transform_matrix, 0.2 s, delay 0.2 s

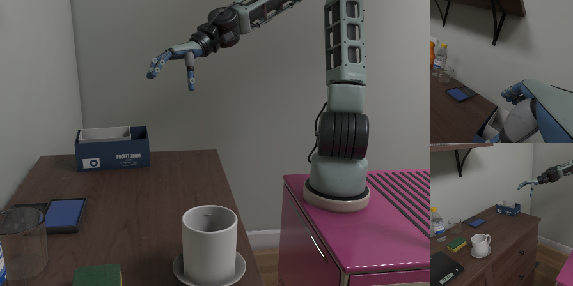R 738 6 202, 26 47 -84, 90 19 38, 81, tips 13 -10 103, 17 89 104, 4 89 105, -10 90 102, -23 88 85. Camera 764 1033 415, -12 -93 -34, -99 12 1
matrix: -0.340 0.904 0.260 0.738 0.862 0.188 0.471 0.006 0.377 0.384 -0.843 0.202; gripper: 0.081; thumb: 0.013 -0.010 0.103; index: 0.017 0.089 0.104; middle: 0.004 0.089 0.105; ring: -0.010 0.090 0.102; little: -0.023 0.088 0.085

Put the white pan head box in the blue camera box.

done
